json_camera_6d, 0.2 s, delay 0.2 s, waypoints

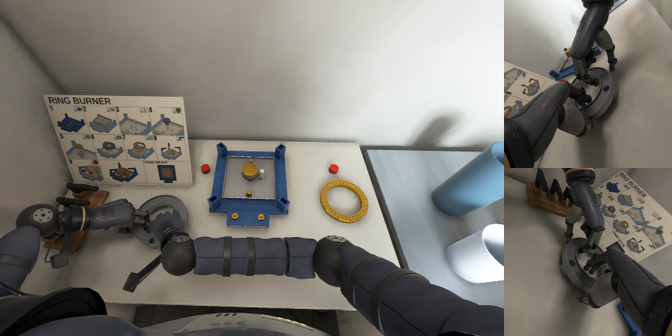R -239 196 636, -11 46 88, -62 -72 31, 44, tips 15 17 124, 23 76 125, 6 76 125, -10 40 66, -22 39 59. L -338 178 655, 15 52 84, -87 47 -13, 22, tips 14 -28 124, 24 -64 125, 6 -66 125, -10 -43 56, -22 -41 51. Base. Head 6 54. Camera 672, 0 -58 -81
{"right": {"position": [-0.239, 0.196, 0.636], "rotation": [-0.777, 0.514, -0.365, -0.621, -0.722, 0.306], "gripper": 0.044, "thumb": [0.015, 0.017, 0.124], "index": [0.023, 0.076, 0.125], "middle": [0.006, 0.076, 0.125], "ring": [-0.010, 0.040, 0.066], "little": [-0.022, 0.039, 0.059]}, "left": {"position": [-0.338, 0.178, 0.655], "rotation": [0.461, 0.719, -0.521, -0.875, 0.466, -0.131], "gripper": 0.022, "thumb": [0.014, -0.028, 0.124], "index": [0.024, -0.064, 0.125], "middle": [0.006, -0.066, 0.125], "ring": [-0.010, -0.043, 0.056], "little": [-0.022, -0.041, 0.051]}, "base": [0.000, 0.000, 0.000], "head": [0.099, 0.950]}

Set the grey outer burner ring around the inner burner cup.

{"right": {"position": [-0.239, 0.198, 0.638], "rotation": [-0.770, 0.520, -0.370, -0.629, -0.717, 0.300], "gripper": 0.044, "thumb": [0.015, 0.017, 0.125], "index": [0.023, 0.076, 0.126], "middle": [0.006, 0.076, 0.125], "ring": [-0.010, 0.041, 0.065], "little": [-0.021, 0.039, 0.059]}, "left": {"position": [-0.339, 0.178, 0.655], "rotation": [0.455, 0.720, -0.525, -0.876, 0.467, -0.120], "gripper": 0.006, "thumb": [0.024, -0.067, 0.106], "index": [0.021, -0.046, 0.118], "middle": [0.006, -0.047, 0.117], "ring": [-0.010, -0.042, 0.057], "little": [-0.021, -0.041, 0.052]}, "base": [0.000, 0.000, 0.000], "head": [0.086, 0.950]}
